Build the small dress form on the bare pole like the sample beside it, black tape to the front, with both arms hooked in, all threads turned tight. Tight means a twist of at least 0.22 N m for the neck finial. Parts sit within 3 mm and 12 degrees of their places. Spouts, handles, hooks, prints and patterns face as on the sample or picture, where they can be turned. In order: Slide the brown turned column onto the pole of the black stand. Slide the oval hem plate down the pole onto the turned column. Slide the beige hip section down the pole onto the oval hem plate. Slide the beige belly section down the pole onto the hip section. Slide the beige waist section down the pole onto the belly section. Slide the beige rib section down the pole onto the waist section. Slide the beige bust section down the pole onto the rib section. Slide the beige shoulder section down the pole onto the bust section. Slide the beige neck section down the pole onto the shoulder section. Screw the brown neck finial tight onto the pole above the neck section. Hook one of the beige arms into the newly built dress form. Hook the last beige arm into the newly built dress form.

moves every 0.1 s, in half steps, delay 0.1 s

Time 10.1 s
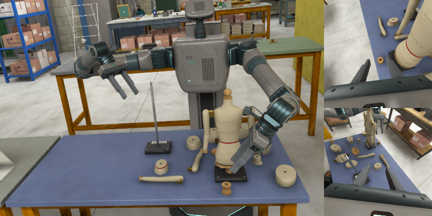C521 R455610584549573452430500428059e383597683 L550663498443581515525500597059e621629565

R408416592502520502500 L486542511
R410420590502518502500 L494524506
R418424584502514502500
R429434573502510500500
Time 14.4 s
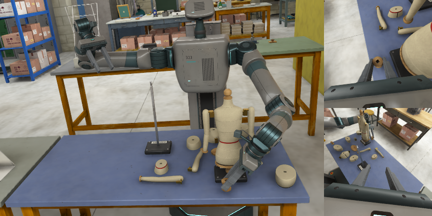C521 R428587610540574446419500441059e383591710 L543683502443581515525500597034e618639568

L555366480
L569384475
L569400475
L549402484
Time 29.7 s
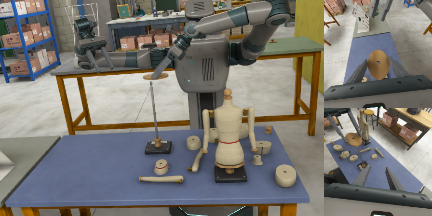C521 R427587610540574446419500441059e383591709 L482596599429570508511500599079e615536578

L472504511
hold
hold
hold
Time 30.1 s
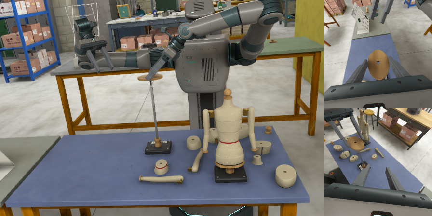C521 R428587610540574446419500441059e383591709 L477597601429570508511500599079e607535578

hold
L502500500
L502504500
L502510500
L504512500
L504514500
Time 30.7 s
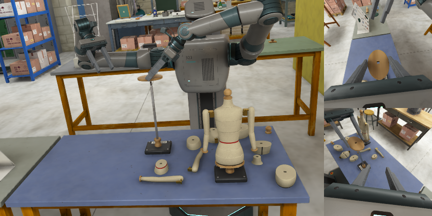C521 R428587610540574446419500441059e383591709 L477598600429570508511500599079e607535578

L504514502
L504514502
L502512502
L502508502500502500500
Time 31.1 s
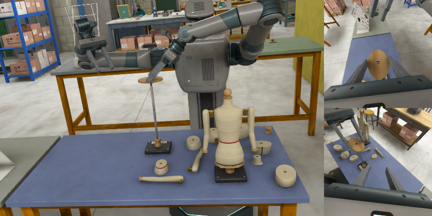C521 R428587610540574446419500441059e383591709 L477600600429569508511500599079e607535578

hold
hold
hold
hold
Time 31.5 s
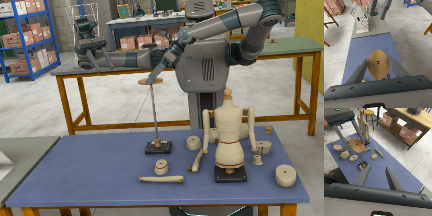C521 R428587610540574446419500441059e383591709 L477602600429570509512500599079e606536577

L504510502
L504522502
L504534502
L502544502e486502499
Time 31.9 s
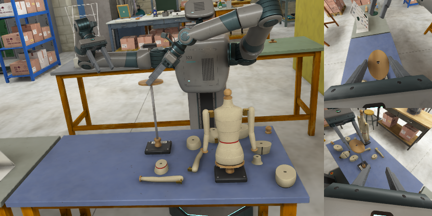C521 R428587610540574446419500441059e383591709 L477604600429570509512500599079e606537577

L502562500e478504499
L502582500e470510495
L502608502e461532482
L502630502e458572460
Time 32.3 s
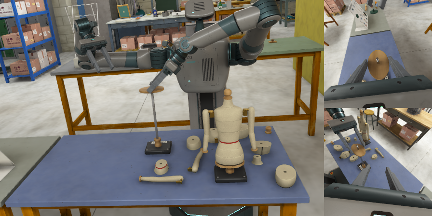C521 R428587610540574446419500441059e383591709 L477614600429569508512500599079e604537577

L502646502e465618437
L502654502500500500500e471650429
L502654502e477668433
L502652502e482672445
